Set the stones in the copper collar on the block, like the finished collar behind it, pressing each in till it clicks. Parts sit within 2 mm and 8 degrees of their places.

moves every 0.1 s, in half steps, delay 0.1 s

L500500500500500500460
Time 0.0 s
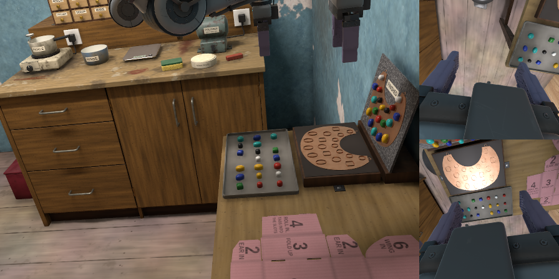C529 R563580468500600500494500400094e481536432 L529599552500600500493500400094e440553536

R495504495 L493500495500500500460
R484512487 L485498485500500500460
R470520474 L469496470
R458526464 L457494455500500500460
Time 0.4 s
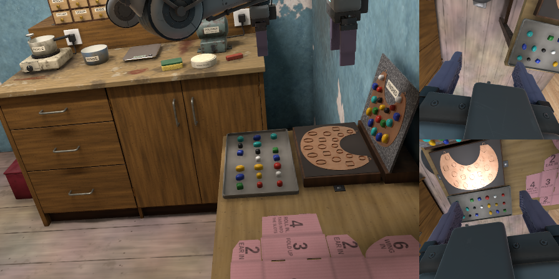C529 R561581466500600500494500400094e480538431 L526599550500600500493500400077e438553536

R444530453 L446494443500500500460
R431532442 L437492435500500500469
R427530435 L431490432
R425524433 L430490430
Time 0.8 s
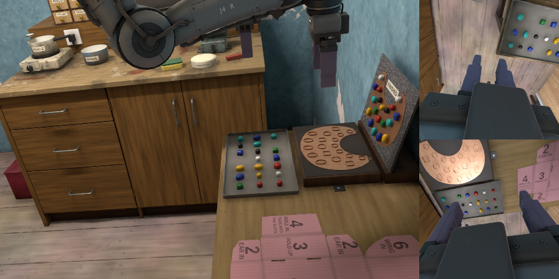C529 R548588454500600500494500400094e467546423 L514597537500600500493500400025e425551537

R423520435 L430490430
R423516435 L430490430
R425512435 L432490430
R430508438e417508474 L437490433
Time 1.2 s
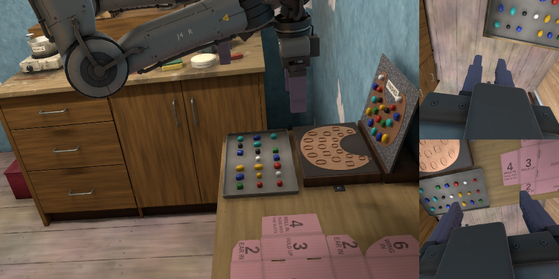C529 R531592440500600500494500400094e449552413 L498595522500600501493501400025e412547545

R439506446e423504490 L444492443
R447504456e435500498 L454494453
R462502466e451500499 L466494465
R474500477e467498500 L478496476
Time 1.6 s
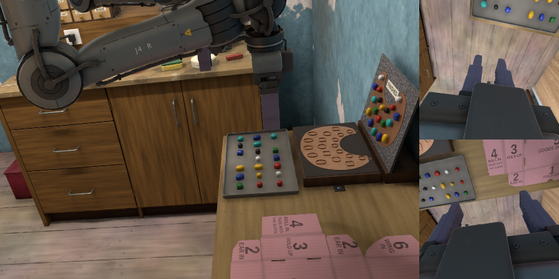C529 R518593429500600500494500400094e432553410 L486593510500600501493501400025e409543557

R486500487e484498501 L488498486
R495500495e494500501
Re500502500
hold
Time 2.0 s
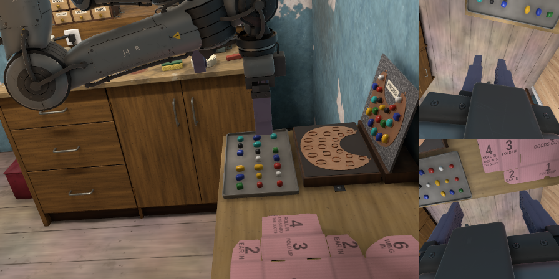C529 R515593426500600500494500400094e427552410 L484593507500600500493500400025e410543560

hold
B504497500
B514491500
B528482500
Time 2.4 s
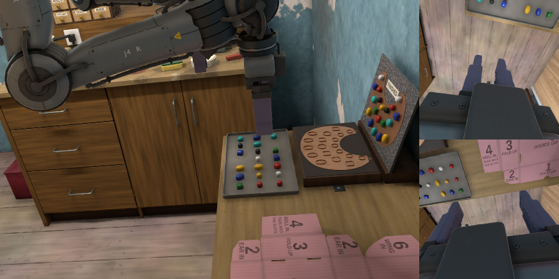C529 R516593426500600500494500400094e428553409 L485593507500600500493500400025e411543559

B539475500
B544472500
B543473500
B537476500
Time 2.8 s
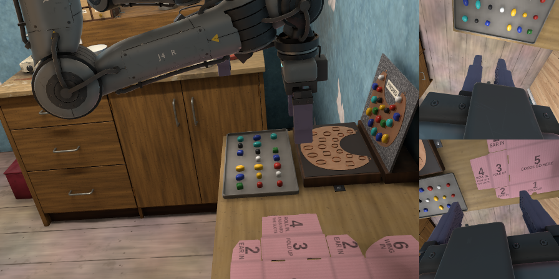C529 R532593413500600500494500400094e442553399 L501593494500600500493500400025e425543549

B526483499
L496500501 B512492499
hold
hold
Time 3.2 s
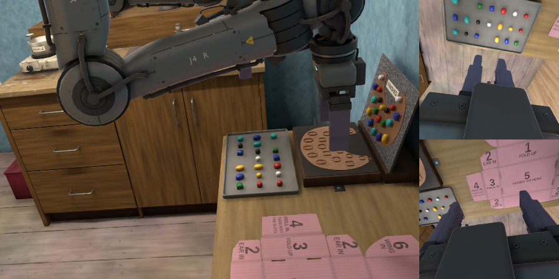C529 R542593406500600500494500400094e454553390 L511593487500600500493500400025e437543540

hold
hold
hold
R500502500 L500502500
R500512500e500512500 L500512500e500512500
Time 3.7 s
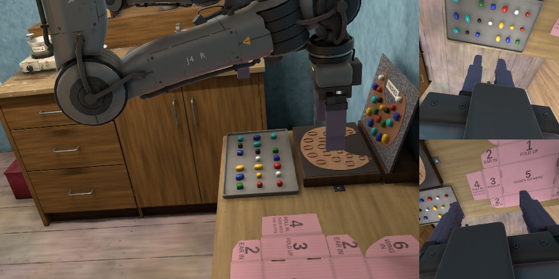C529 R541593407500600500494500400094e453553390 L510593488500600500493500400025e436543541

R500530500e500530500 L500530500e500530500
R498544500e500542500 L500544500e500542500
R500548500e498542500 L500548500e500542500
R500548500e500540500 L500548500e500540500
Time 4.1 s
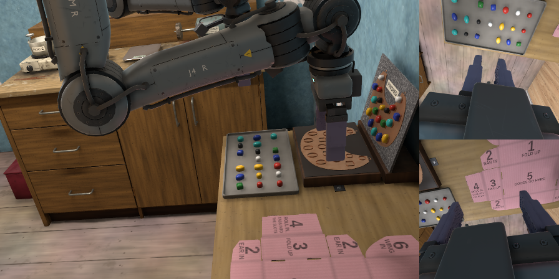C529 R541599407500600500494500400094e453558390 L510599488500600500493500400025e436548540

R500540500e500540500 L500540500e500540500
R500524500e502538500 L500524500e500538500
R500508500 L500508500
hold
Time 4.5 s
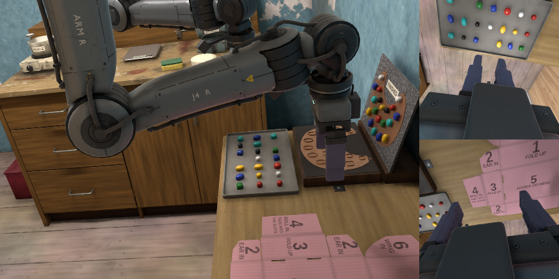C529 R541607407500600500494500400094e453567390 L510607488500600500493500400025e436557540

hold
hold
hold
L504508499500500500497
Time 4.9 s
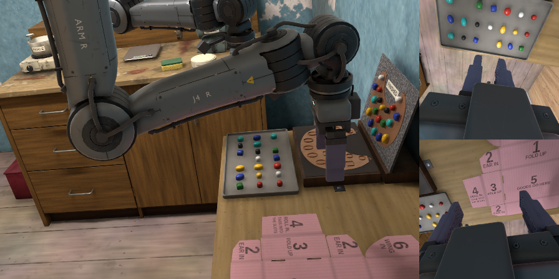C529 R541607407500600500494500400094e453567390 L510607488500600500493500400025e436557540

L508518499
L512534500
L512552500
L510570500
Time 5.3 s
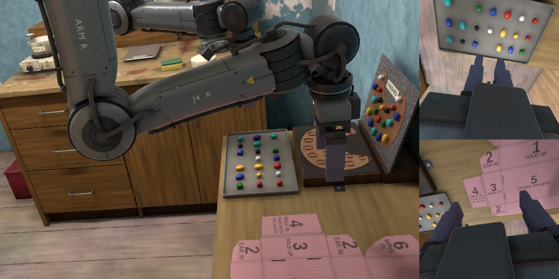C529 R541607407500600500494500400094e453567390 L512613488500600500493500400022e437558539

L508582499
L506586501
L506584501
L504578501
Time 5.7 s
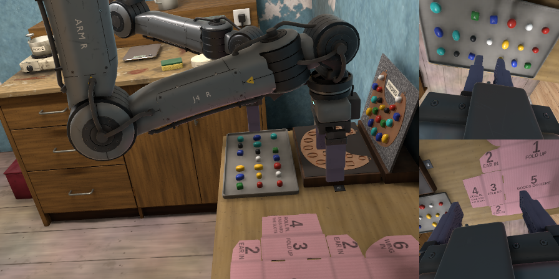C529 R541607407500600500494500400094e453567390 L514631488500600500493500400022e439559537

L502568500
L500552500
L500538498
L500526500
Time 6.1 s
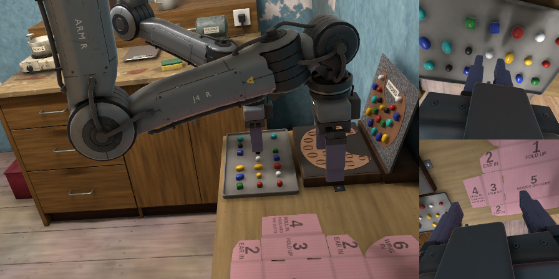C529 R541607407500600500494500400094e453567390 L514645488500600500493500400022e441561534

L500514500
hold
hold
hold
L500508500
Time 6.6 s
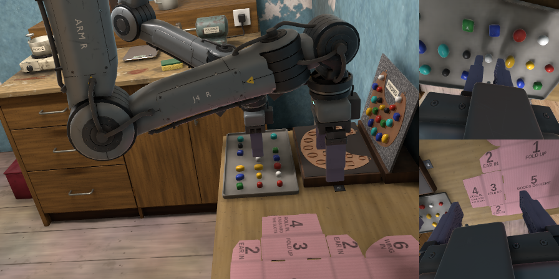C529 R541607407500600500494500400094e453567390 L514648488500600500493500400022e442562533

L500518500
L500520500
L500518500
L500514500
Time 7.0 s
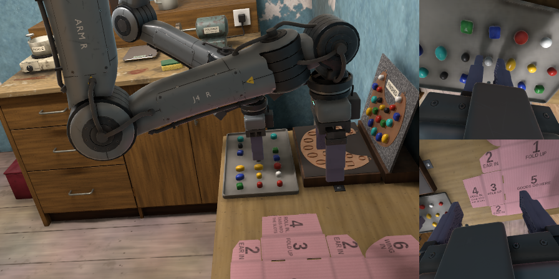C529 R541607407500600500494500400094e453567390 L514651488500600500493500400022e443562533

L500510500
hold
hold
L500500500500500500479
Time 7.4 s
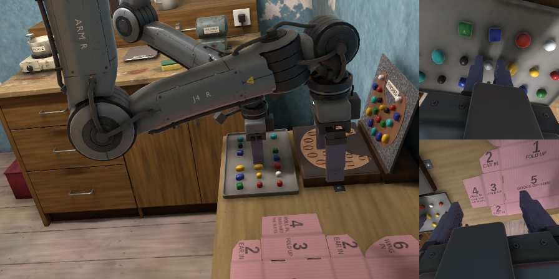C529 R541608407500600500494500400094e453567390 L514653488500600500493500400022e444562532

hold
hold
hold
L500498500
L500488500
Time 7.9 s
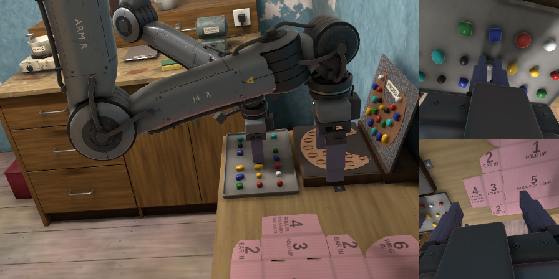C529 R541608407500600500494500400094e453567390 L514653488500600500493500400012e444562532

L502476502
L517464505
L539458507
L569462513
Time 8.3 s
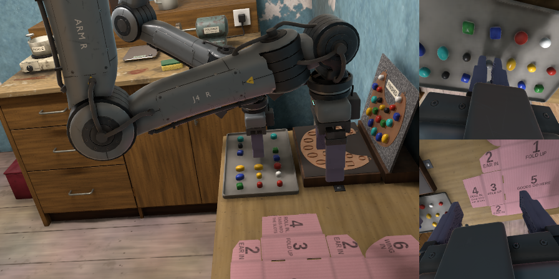C529 R541608407500600500494500400094e453567390 L516648488500600500493500400012e443562533

L588470518
L598478520
L600482519
L602488521
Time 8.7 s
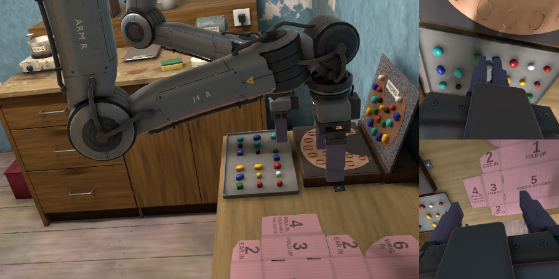C529 R541608407500600500494500400094e453567390 L533641492500600500493500400012e451565524

L602492521500500500500
L602494521
L600496521
L590498519
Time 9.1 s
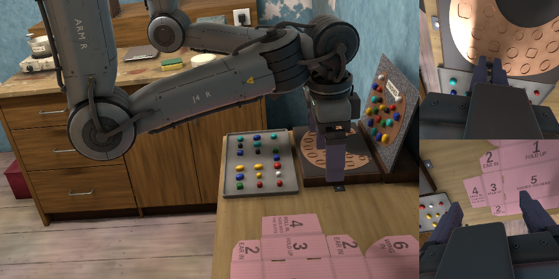C529 R541607407500600500494500400094e453567390 L559639497499600500493500400012e475567516

L578500517
L563504514
L547506509
R500500500 L528506505
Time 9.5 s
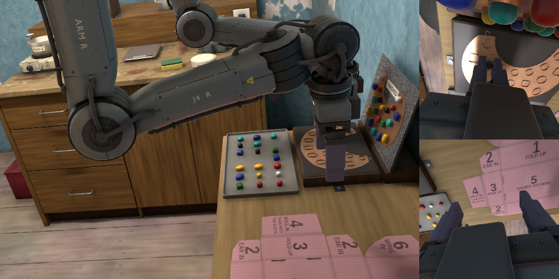C529 R541607407500600500494500400094e453567390 L574639500500600500493500400013e487566515

L514504503
hold
hold
hold
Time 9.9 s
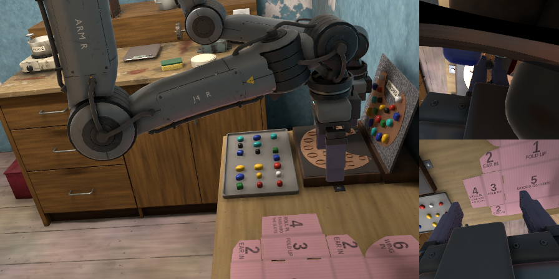C529 R541607407500600500494500400094e453567390 L578640500500600500493500400013e491565515

hold
L500510502
L500520502
L500522502
L502520500
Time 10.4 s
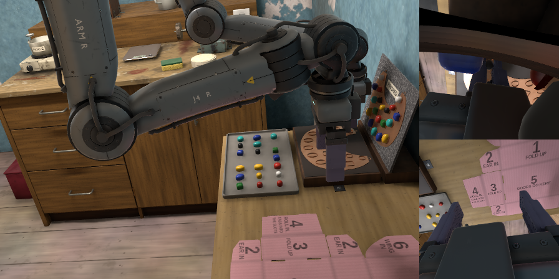C529 R541607407500600500494500400094e453567390 L577642501500600500493500400013e491564515

L500514500
L500508500500500500510
L500504500500500500506
hold
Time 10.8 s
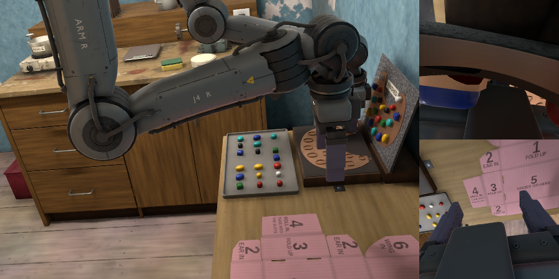C529 R541607407500600500494500400094e453567390 L578646501500600500493500400013e492564516

hold
hold
L500492500
L500486500
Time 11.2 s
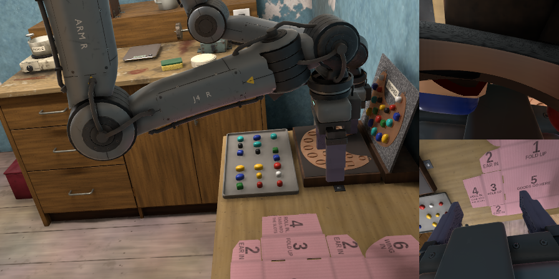C529 R541608407500600500494500400094e453567390 L578646501500600500493500400019e493564516

L498486500
L500490500
L500494500
hold
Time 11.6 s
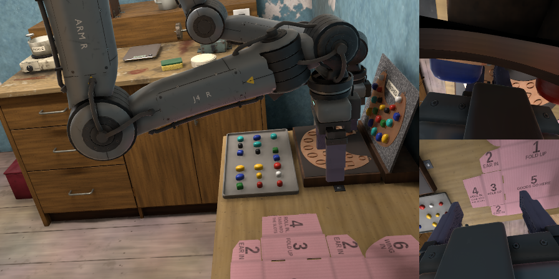C529 R541608407500600500494500400094e453567390 L578643501500600500493500400019e492564516

hold
L500500500500500500482
hold
hold
hold
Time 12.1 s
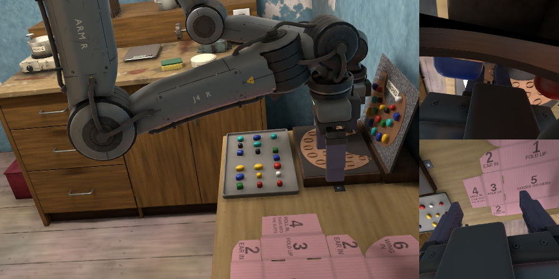C529 R541607407500600500494500400094e453567390 L578643501500600500493500400012e491564516

hold
hold
L500502500
L500506500
L498512502
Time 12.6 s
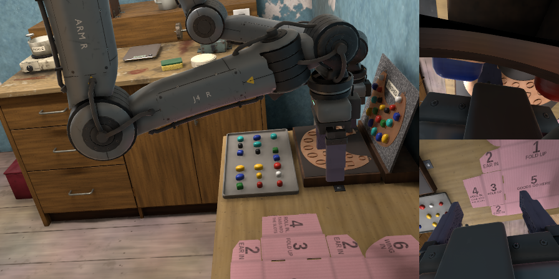C529 R541607407500600500494500400094e453567390 L578643501500600500493500400000e491564516

L496516501
L492524501
L489530502
L487536502
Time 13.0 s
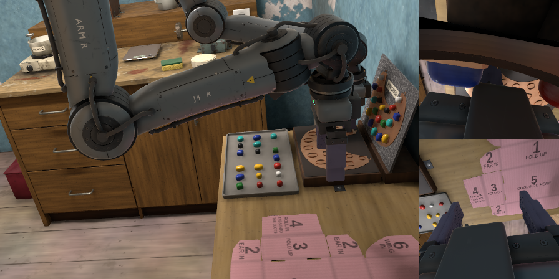C529 R541607407500600500494500400094e453567390 L578644501500600500493500400000e491564516

hold
hold
hold
L494516501
L496496499500500502522
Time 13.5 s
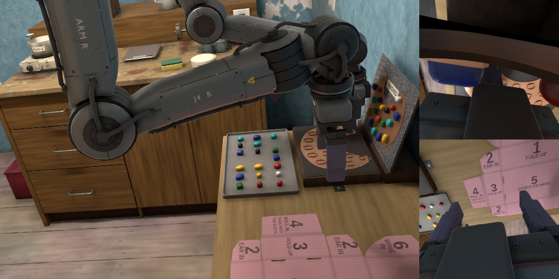C529 R541608407500600500494500400094e453567390 L577644501500600500493500400000e491565516

L488488490
L477484480
L460490464
L444494453
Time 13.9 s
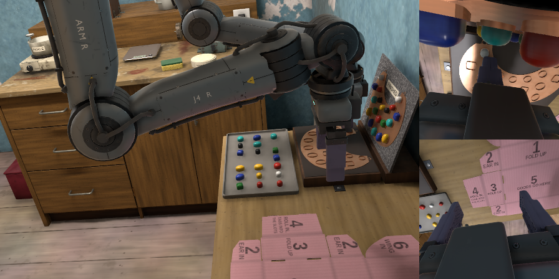C529 R541607407500600500494500400094e453567390 L574641498500600500493500400006e489565515

L431498444
L427500442
L426502439
L424502439
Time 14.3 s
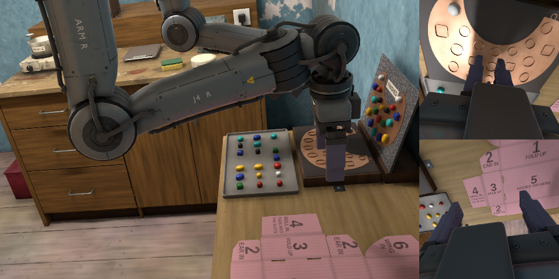C529 R541607407500600500494500400094e453567390 L559641485500600500493500400022e477567515

L424504439
L424508439
L426510438500500500500
L428510440
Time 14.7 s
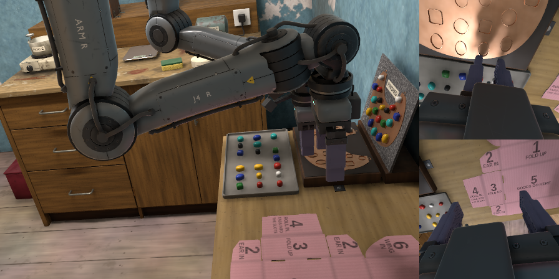C529 R541607407500600500494500400094e453567390 L542642472500600500493500400022e467568517

L433512447
L442514453
L456518463
L468518474
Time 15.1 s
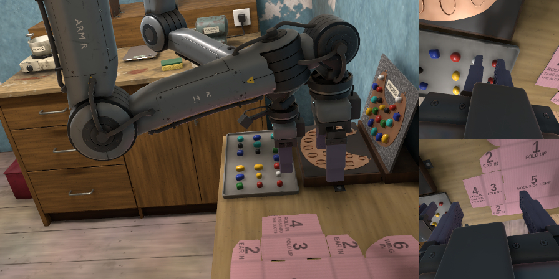C529 R541607407500600500494500400094e453567390 L528645460500600500493500400022e463567520

L482514487
L493510495
hold
hold
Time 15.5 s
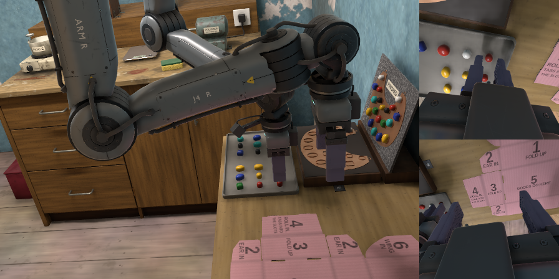C529 R541607407500600500494500400094e453567390 L524648458500600500493500400022e463567519

L500500500
hold
L500502500
L500510500
L500516500
L500518502
